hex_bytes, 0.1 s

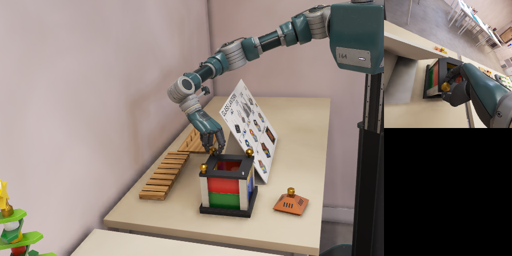R 18 556 1216, 0 100 -1, 74 0 -68, 25, tips 14 28 124, 24 68 125, 6 68 123, -9 41 57, -22 41 52. Base. Camera 714, -3 36 93, 100 9 0

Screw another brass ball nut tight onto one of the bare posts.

7FD809802807802576BF38068168058007DF7FD8007FE80D8047F684880A7F3837800800800
